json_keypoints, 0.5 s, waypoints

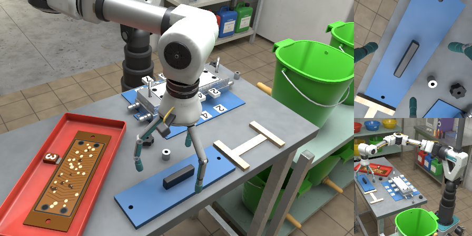R 668 -464 47, 0 0 -100, -99 15 0, 142, tips 0 -78 200, 67 39 199, -67 39 199. Base. Camera 987 -841 587, -51 58 -63, 72 69 7
{"arm": {"points": [667.7, -464.5, 167.4, 748.2, -475.9, 47.5, 587.7, -451.9, 47.4], "thumb": [0.0, -77.6, 199.5], "index": [67.1, 38.9, 199.4], "middle": [-67.0, 38.9, 199.4]}, "base": [0.0, 0.0, 0.000]}

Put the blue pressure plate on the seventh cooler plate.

{"arm": {"points": [667.0, -464.4, 132.2, 747.6, -476.6, 12.3, 586.8, -452.5, 12.1], "thumb": [0.0, -77.5, 199.5], "index": [67.9, 38.5, 199.3], "middle": [-67.7, 38.5, 199.2]}, "base": [0.1, 0.0, 0.000]}
